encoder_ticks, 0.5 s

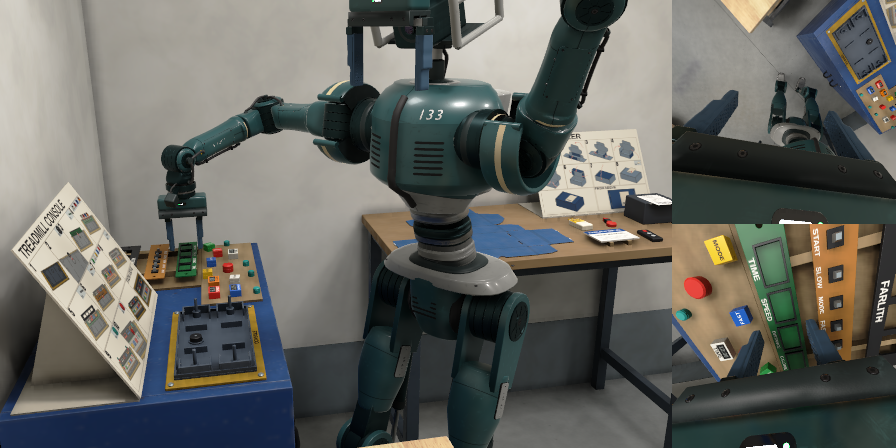R joints 100 102 -114 108 -96 78 -48, 296 -523 957, 0 0 -100, 82 -58 0, 55. L joints 156 30 -121 84 -37 105 -134, 379 172 1385, 0 0 -100, 0 -100 0, 110. Torso joints 474. Base. Camera 1129 798 1472, -68 -67 -30, -70 72 -2
3185,3212,756,3272,952,2931,1497,55,3827,2386,671,3005,1629,3245,519,110,474,0,0,2048

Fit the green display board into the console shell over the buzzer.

3155,3191,720,3252,945,2863,1502,55,3827,2386,671,3004,1629,3245,519,110,474,0,0,2048
